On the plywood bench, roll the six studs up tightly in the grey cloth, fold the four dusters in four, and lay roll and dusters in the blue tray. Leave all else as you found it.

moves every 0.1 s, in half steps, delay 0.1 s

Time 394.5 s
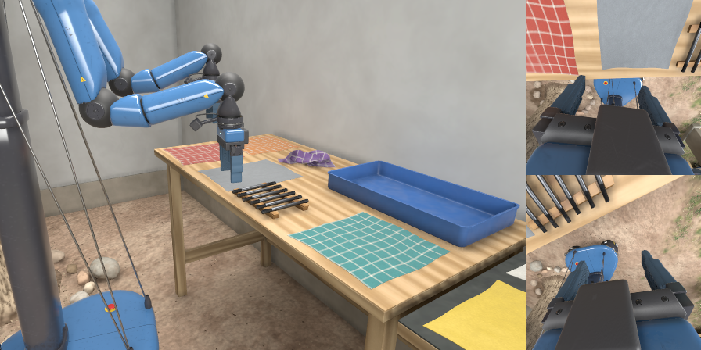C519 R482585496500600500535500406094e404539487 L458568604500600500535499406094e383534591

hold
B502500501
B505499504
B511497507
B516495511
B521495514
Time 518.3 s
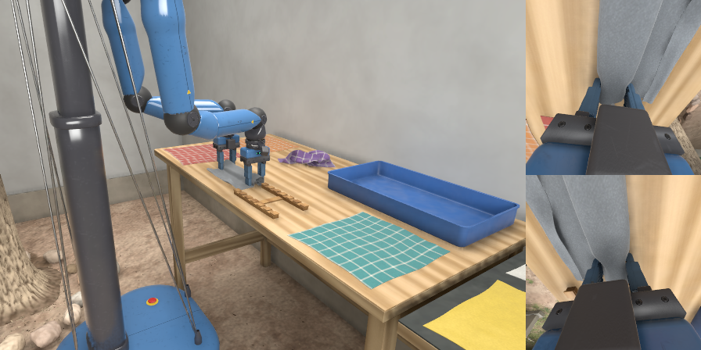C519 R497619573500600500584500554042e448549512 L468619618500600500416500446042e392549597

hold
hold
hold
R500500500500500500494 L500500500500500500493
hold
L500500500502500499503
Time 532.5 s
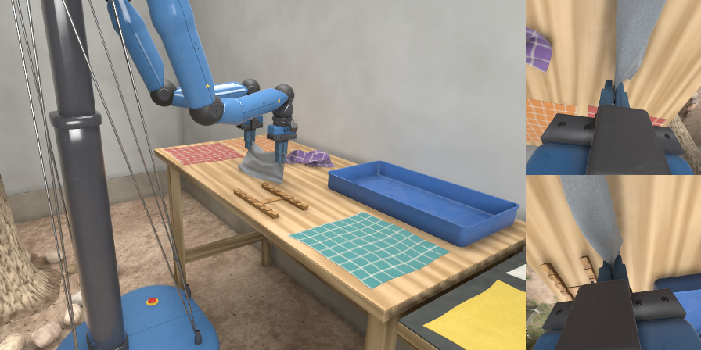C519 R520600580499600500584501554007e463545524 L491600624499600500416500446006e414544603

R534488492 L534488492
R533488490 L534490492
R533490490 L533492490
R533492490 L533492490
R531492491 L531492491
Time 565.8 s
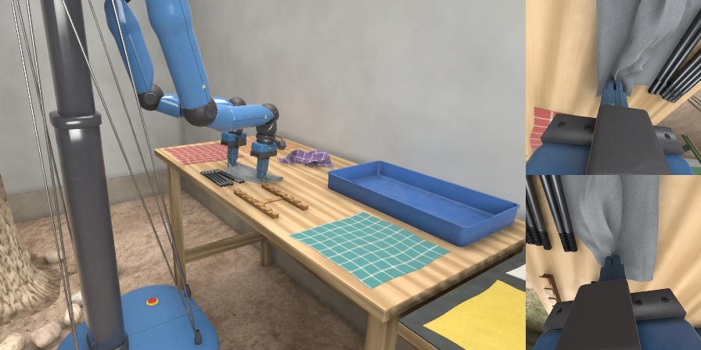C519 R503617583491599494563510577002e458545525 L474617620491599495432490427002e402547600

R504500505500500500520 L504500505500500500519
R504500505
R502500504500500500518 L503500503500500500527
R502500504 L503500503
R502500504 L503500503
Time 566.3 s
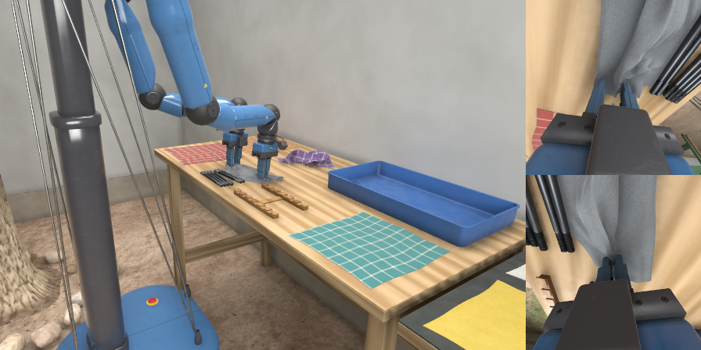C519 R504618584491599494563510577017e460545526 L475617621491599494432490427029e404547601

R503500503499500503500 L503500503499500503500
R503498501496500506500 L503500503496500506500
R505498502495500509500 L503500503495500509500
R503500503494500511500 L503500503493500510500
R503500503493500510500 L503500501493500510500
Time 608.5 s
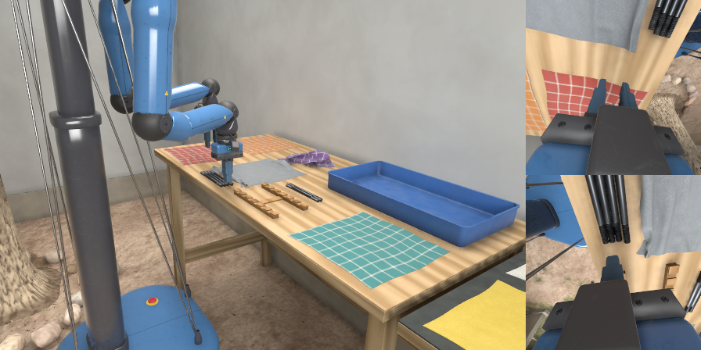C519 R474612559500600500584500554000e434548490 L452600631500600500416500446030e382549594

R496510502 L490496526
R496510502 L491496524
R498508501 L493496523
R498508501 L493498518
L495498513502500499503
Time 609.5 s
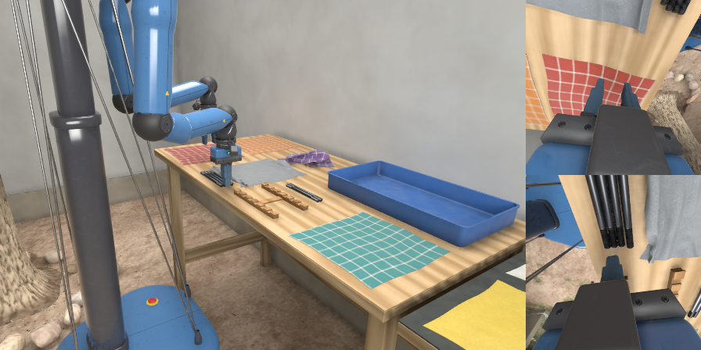C519 R473615559500600500584500554000e434548490 L449599639500600500416500446033e383549594

hold
R500504500
R500508500
R500510500
R500512500
R500510500
R500506500
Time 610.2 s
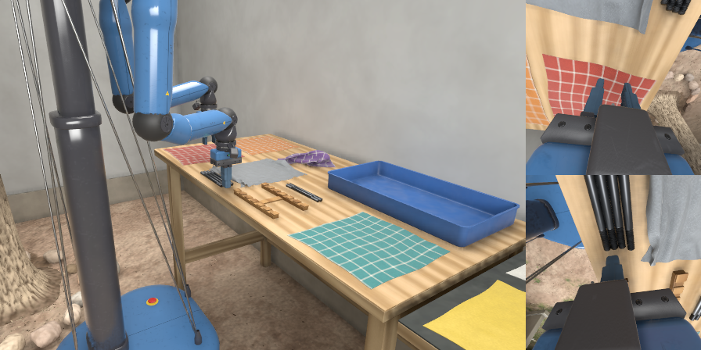C519 R473617559500600500584500554000e434548491 L449599639500600500416500446033e383549594

R499504503
R496502506
R494500511
R491498515
R488498516
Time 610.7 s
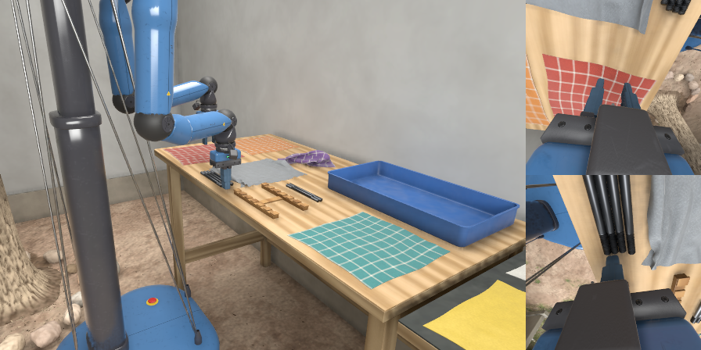C519 R473619561500600500584500554000e435548491 L449599639500600500416500446033e383549594

R486500519
R485500522
R485500522
R485500522
R487500521
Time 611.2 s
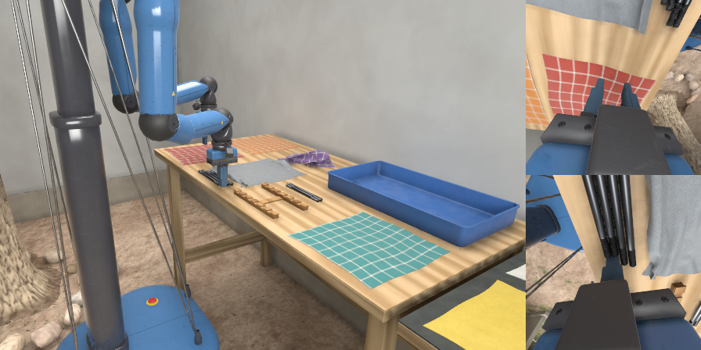C519 R469618566500600500584500554000e437549494 L449599639500600500416500446033e383549594

R490498517
R492498512
R494500507
hold
hold
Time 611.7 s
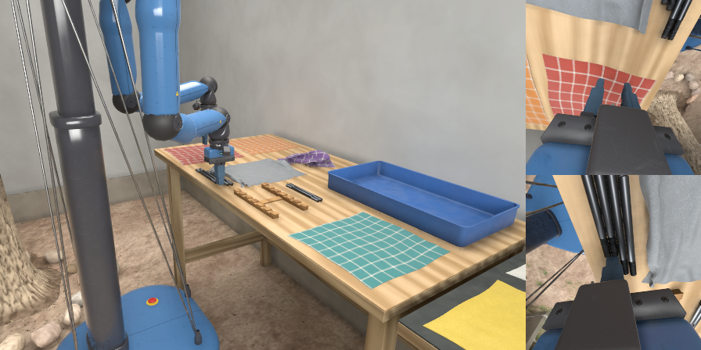C519 R466618570500600500584500554000e439549496 L449599639500600500416500446033e383549594

hold
R501496497
R501490497
R503488497
R503486497
R503488497
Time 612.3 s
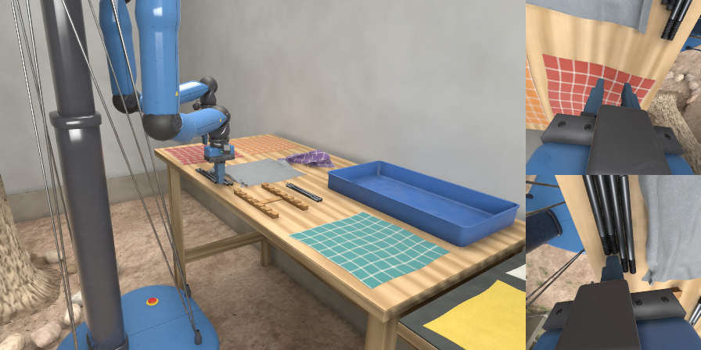C519 R467617570500600500584500554000e438549495 L449599639500600500416500446033e383549594

R501490497500500500510
R503494501500500500507
R506496504500500500516
R512496508
R516498511500500500526
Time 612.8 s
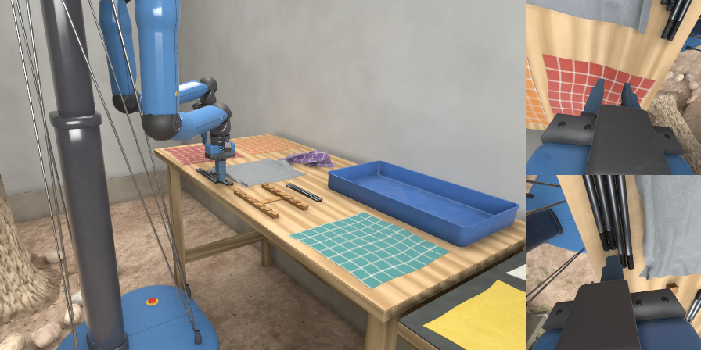C519 R468615569500600500584500554000e438549495 L449599639500600500416500446033e383549594

R516498511
R515498509500500500508
R512498508
R507500506
R503500503
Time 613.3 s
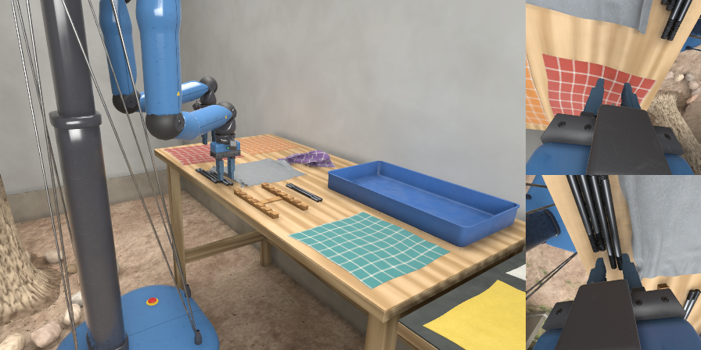C519 R472614572500600500584500554031e440549499 L449599639500600500416500446033e383549594

hold
R500502500
R500504500
R500508500
R499510498
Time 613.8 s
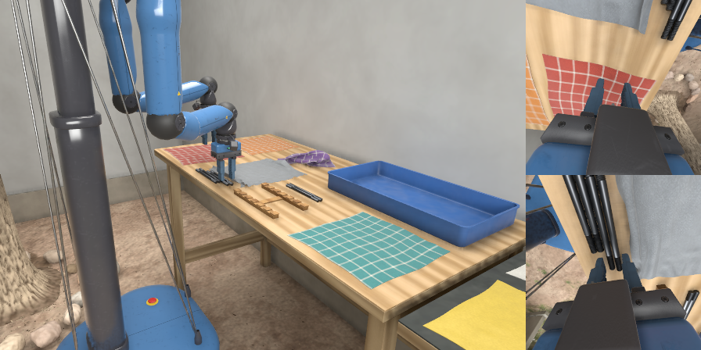C519 R472615573500600500584500554031e440549500 L449599639500600500416500446033e383549594

R499512498
R500512500
R500510500
R500508500
R500506500
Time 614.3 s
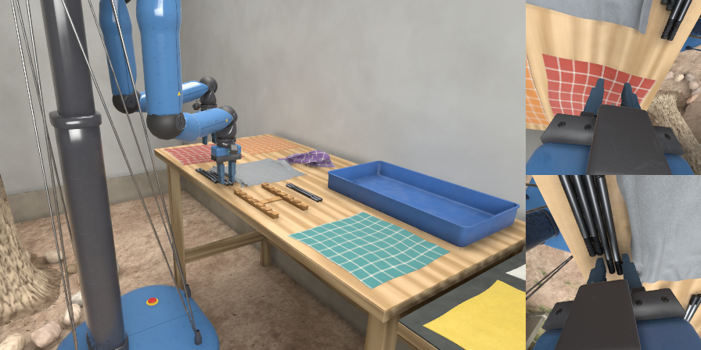C519 R472618572500600500584500554031e440549500 L449599639500600500416500446033e383549594

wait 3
R500498500500500500496
hold
R500500500500500500492
hold
hold
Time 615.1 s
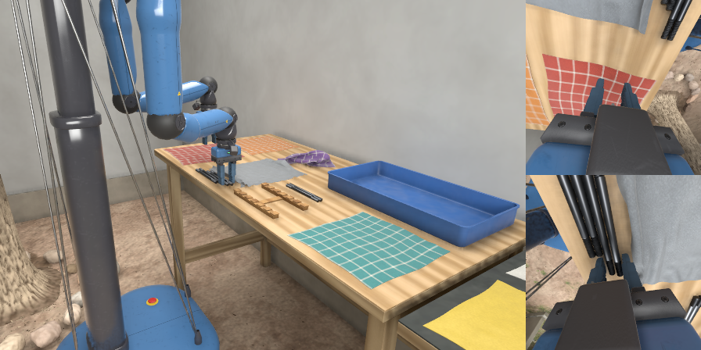C519 R472619572500600500584500554031e440549500 L449599639500600500416500446033e383549594

hold
R500500500500500500476
hold
hold
hold
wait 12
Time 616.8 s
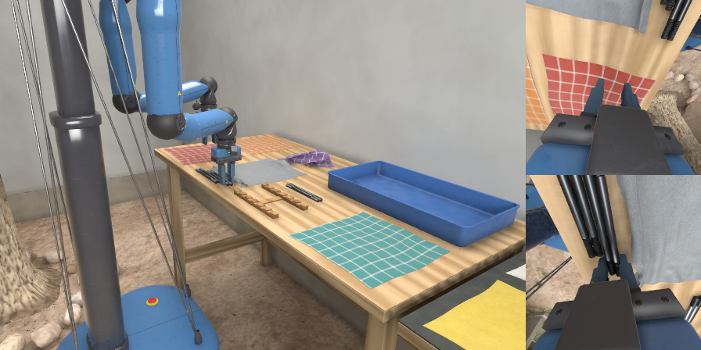C519 R472619572500600500584500554023e440549500 L449599639500600500416500446033e383549594

hold
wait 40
R500496500
R500494500
R501490502
R501486502
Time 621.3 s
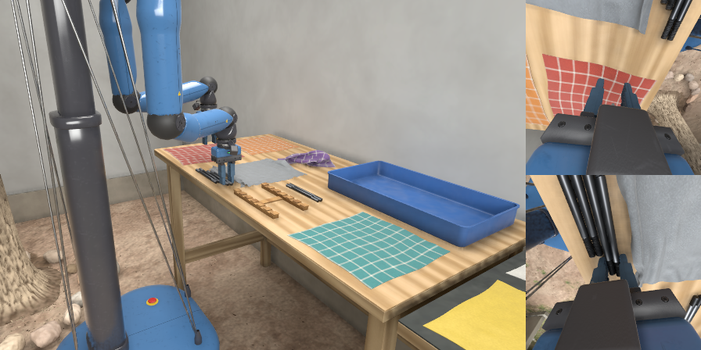C519 R472618572500600500584500554023e440549500 L449599639500600500416500446033e383549594

R501482502
R501478502
R503474501
R503472503
R503472503
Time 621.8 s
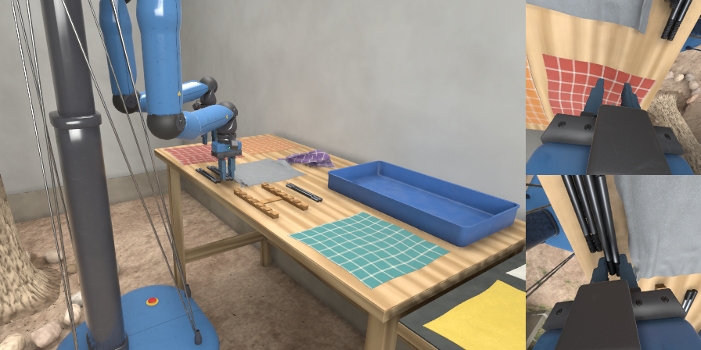C519 R473613573500600500584500554023e440549500 L449599639500600500416500446033e383549594

R504474505
R506480504
R506486504
R509492505
R513496510
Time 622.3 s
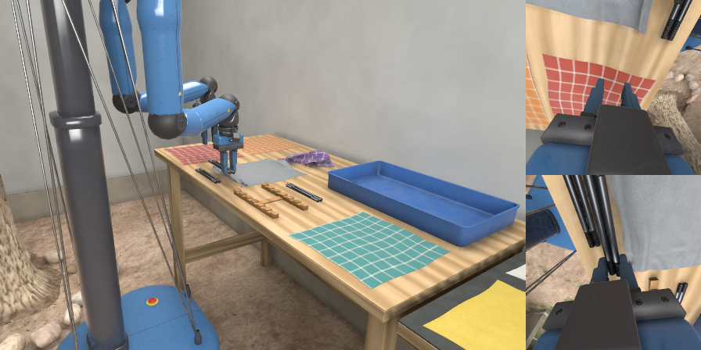C519 R474608574500600500584500554023e441549501 L449599639500600500416500446033e383549594

R519498514
R526498515
R531498517
R533498520
R536496522
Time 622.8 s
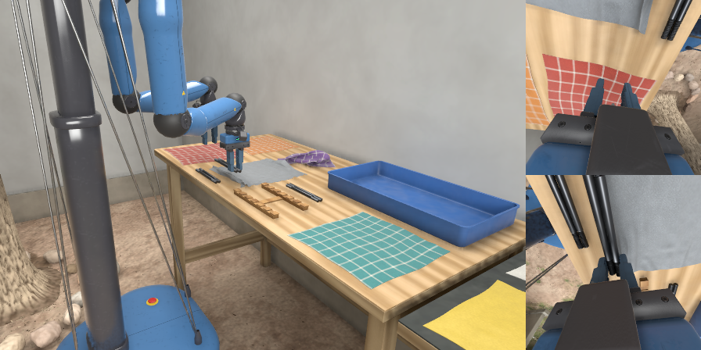C519 R480608577500600500584500554023e443549507 L449599639500600500416500446033e383549594

R538498523
R540498522
R540496522
R538496523
R536498522
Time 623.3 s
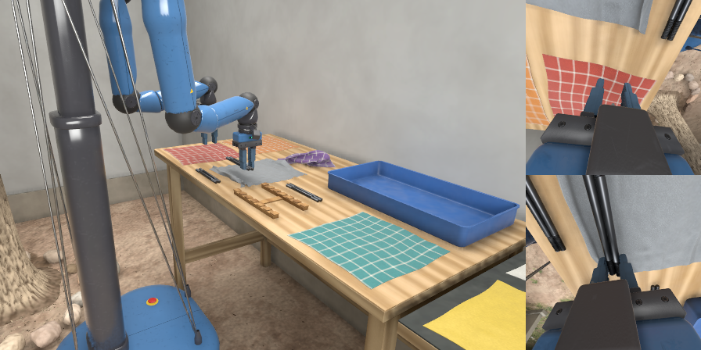C519 R490608583500600500584500554023e449548516 L449599639500600500416500446033e383549594

R530498519
R527498517
R523496514
R517498510
R512500508
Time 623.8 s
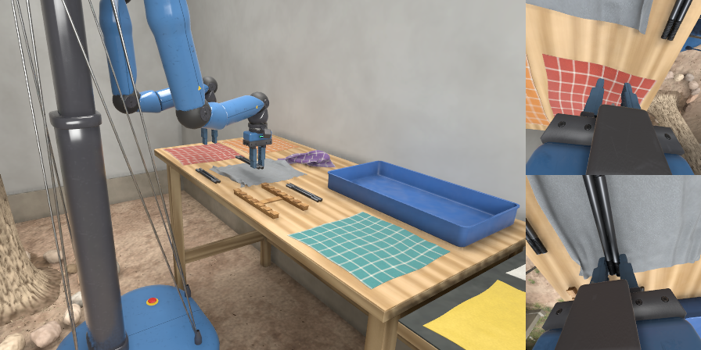C519 R500608588500600500584500554023e455547523 L449599639500600500416500446033e383549594

R509506505
R507510506
R507514506
R506518504
R503518503
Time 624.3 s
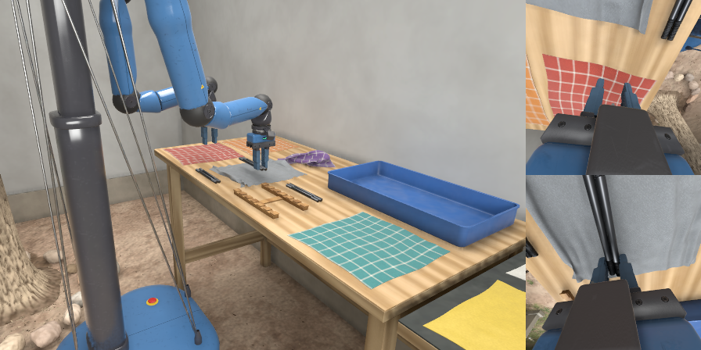C519 R502610590500600500584500554023e457546525 L449599639500600500416500446033e383549594

R503514501
R501510502
R501506502
hold
hold
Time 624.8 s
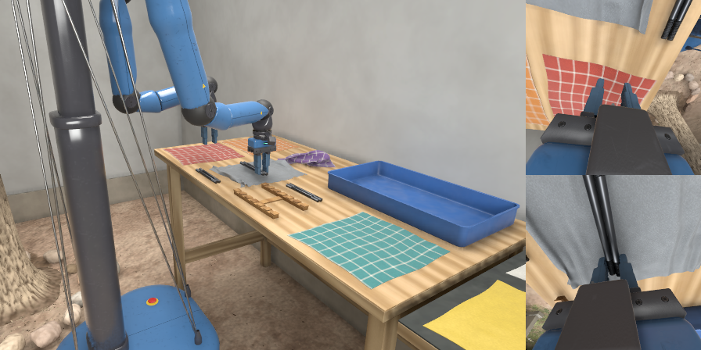C519 R503615591500600500584500554023e458545526 L449599639500600500416500446033e383549594

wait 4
R498500501
R498502501
R500506500
R500508500
R500508500
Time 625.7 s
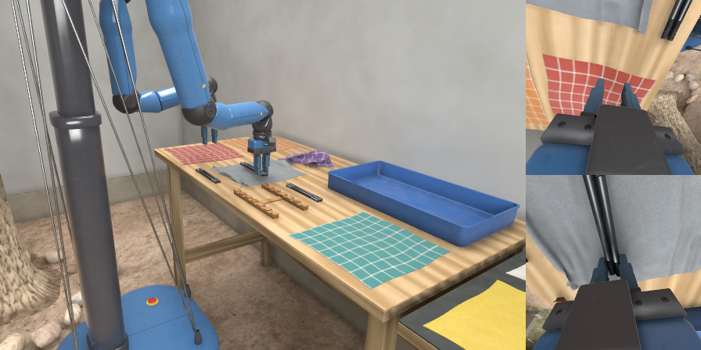C519 R503616591500600500584500554023e458545526 L449599639500600500416500446033e383549594

R500506500
R499506498
R500504500
hold
R498498501
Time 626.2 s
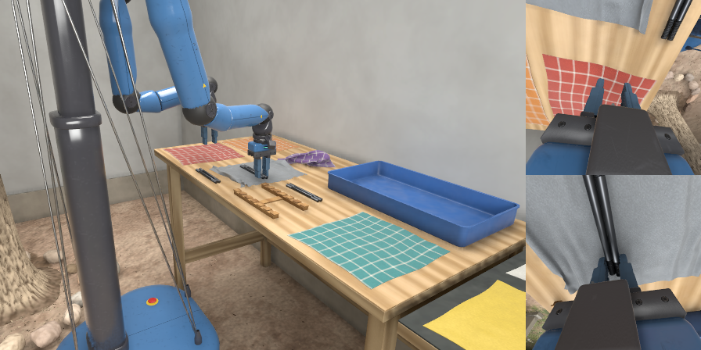C519 R503618591500600500584500554023e458545527 L449599639500600500416500446033e383549594

hold
hold
hold
R500498500500500500510
hold
R500498500501500502506
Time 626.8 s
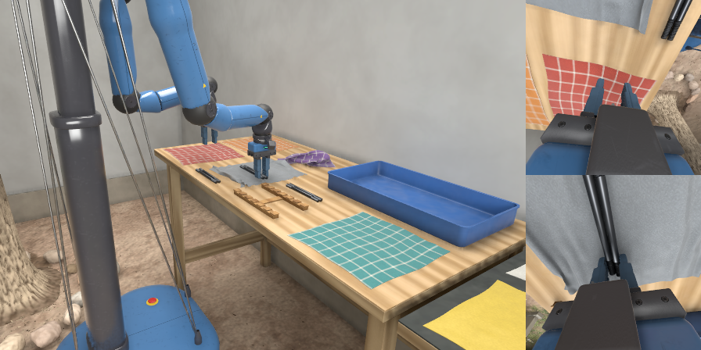C519 R503618591500600499584500554023e458545527 L449599639500600500416500446033e383549594

hold
hold
hold
R500498500
R500492500
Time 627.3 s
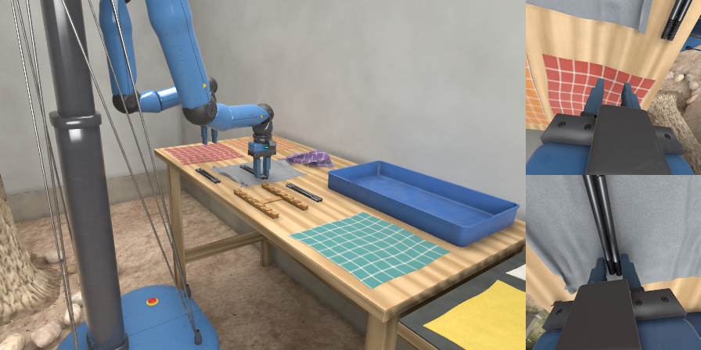C519 R503618591500600500584501554029e458545527 L449599639500600500416500446033e383549594

R500486500
R499482498
R499478498500500500503
R500478500
R498482501
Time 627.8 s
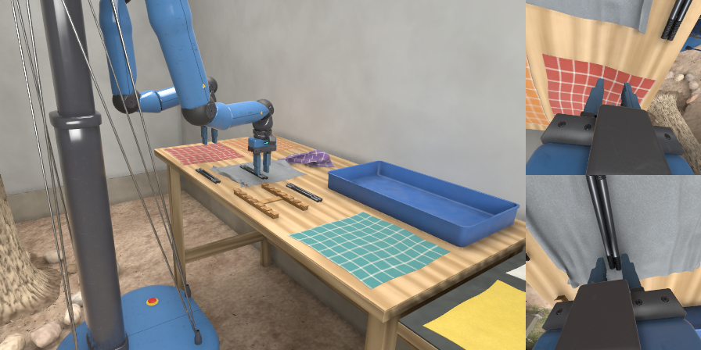C519 R503614591500600500584500554029e458545526 L449599639500600500416500446033e383549594

R494488501
R487492499
R476494500
R465494500
R454494500
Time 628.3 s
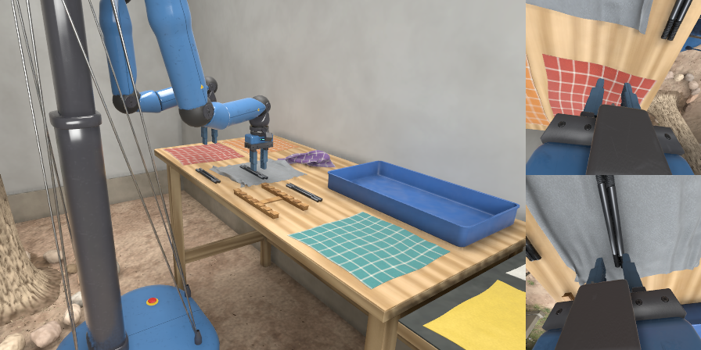C519 R499611591500600500584500554032e456546525 L449599639500600500416500446033e383549594

R448494501
R442496502
R437496501
R435496500
R433496501
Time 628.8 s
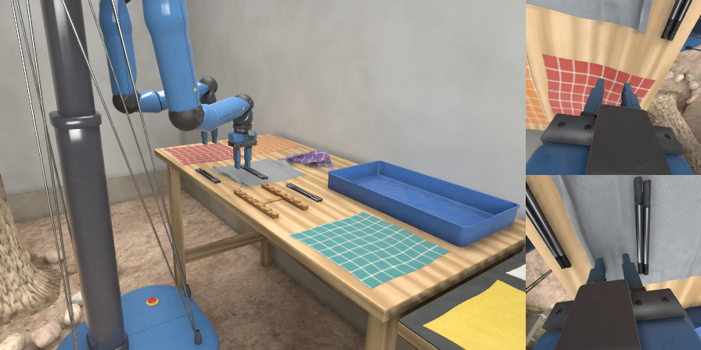C519 R484610591500600500584500554032e450548520 L449599639500600500416500446033e383549594

R433498501
R435498500
R437496501
R442498502
R448498501
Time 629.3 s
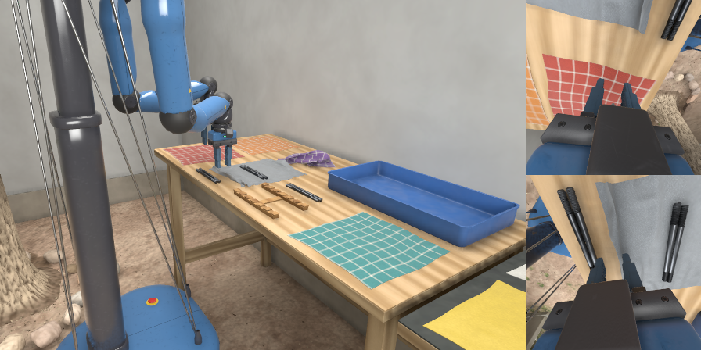C519 R466609591500600500584500554032e445549515 L449599639500600500416500446033e383549594

R456498500
R465500500
R473500499
R480504500
R485510500
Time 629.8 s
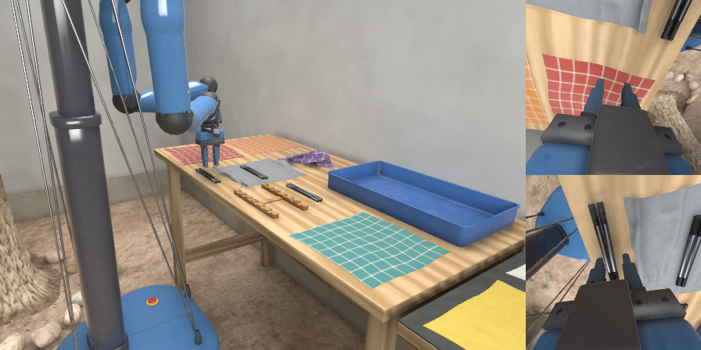C519 R455609591500600500584500554032e443549513 L449599639500600500416500446033e383549594

R488516499
R491518500
R493518499
R496514500
hold
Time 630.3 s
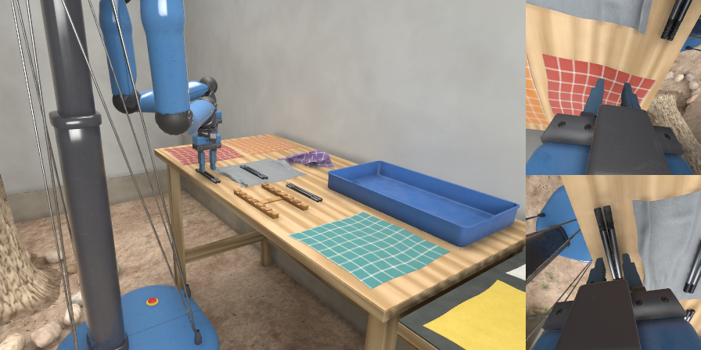C519 R453613591500600500584500554032e443549512 L449599639500600500416500446033e383549594

R500502500
hold
hold
R500502500
R500506500
R500510500
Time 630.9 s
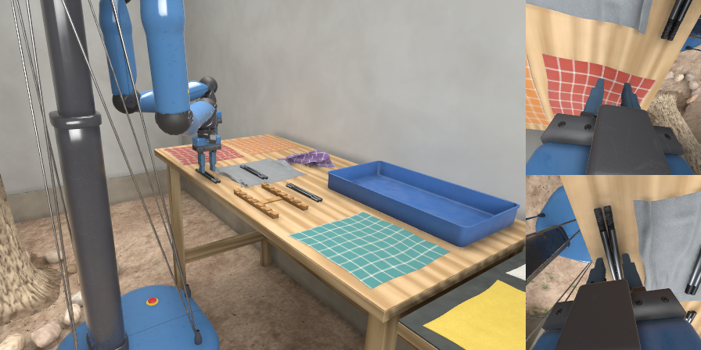C519 R453614591499600500584501554032e443549512 L449599639500600500416500446033e383549594

R500512500
R500512500
R500512500
R500510500
R500508500
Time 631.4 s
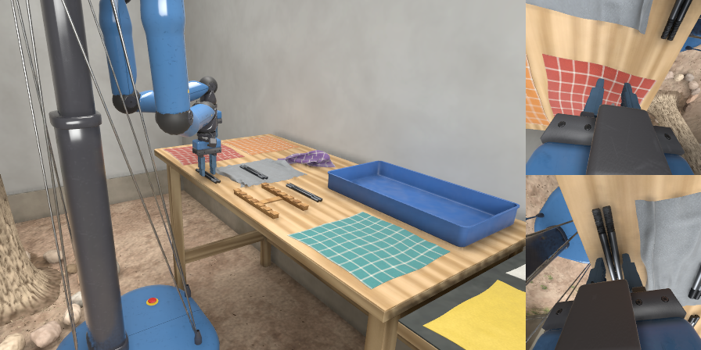C519 R453617591499600500584501554032e443549513 L449599639500600500416500446033e383549594

hold
hold
hold
R499500498500500500468
hold
hold
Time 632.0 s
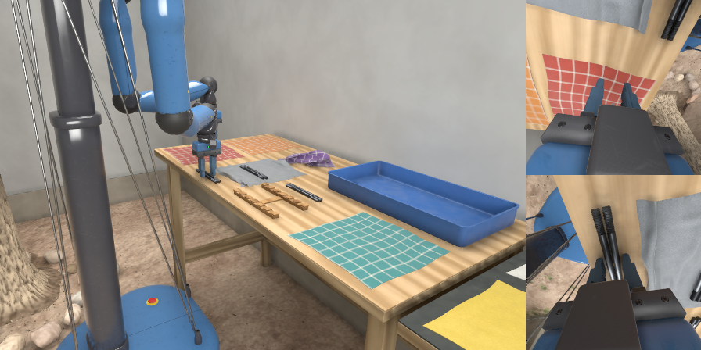C519 R453619591499600500584501554031e443549513 L449599639500600500416500446033e383549594

hold
hold
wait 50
R500496500
R500492500
R498488501
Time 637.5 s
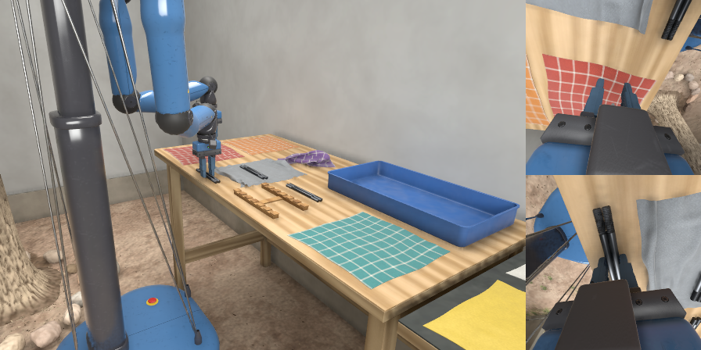C519 R453618591499600500584501554023e443549513 L449599639500600500416500446033e383549594

R500484500
R501478502
R501474502
R503472503
R506472504
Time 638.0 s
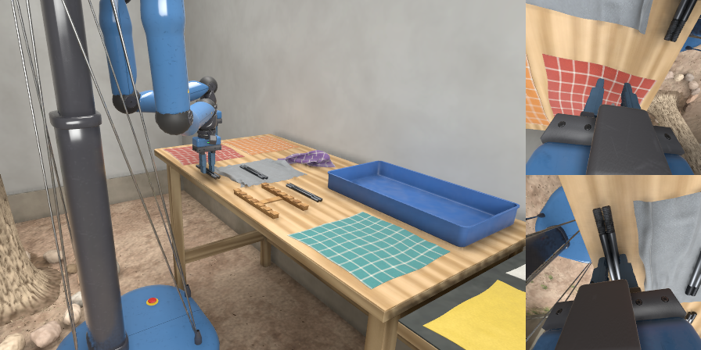C519 R453615591499600500584500554023e443549512 L449599639500600500416500446033e383549594

R506476504
R508482503
R513490505
R518496507
R525498507
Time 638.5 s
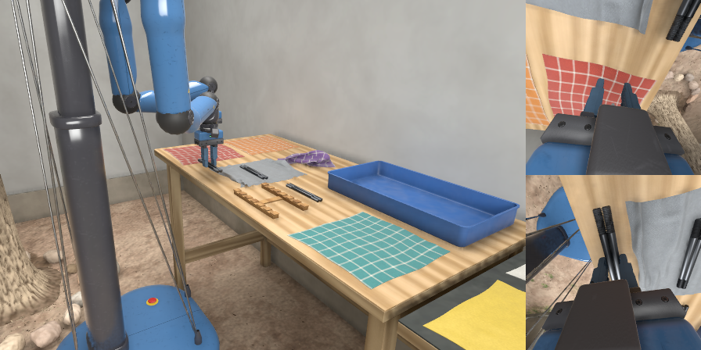C519 R455609592499600500584501554023e443549514 L449599639500600500416500446033e383549594

R533498505
R542498506
R546498506
R549498507
R551496506
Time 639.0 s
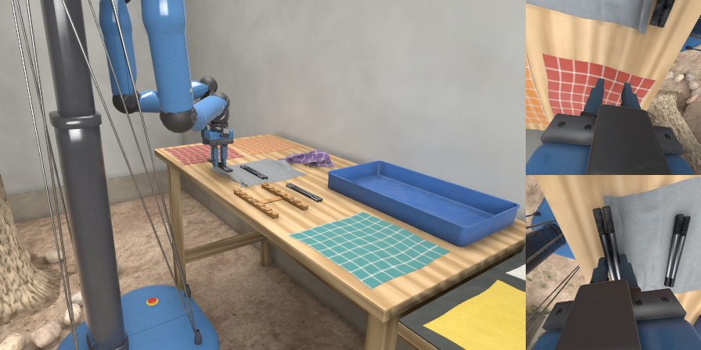C519 R465609594499600500584501554023e445548517 L449599639500600500416500446033e383549594

R551496506
R548498505
R544498507
R539498505
R533496505
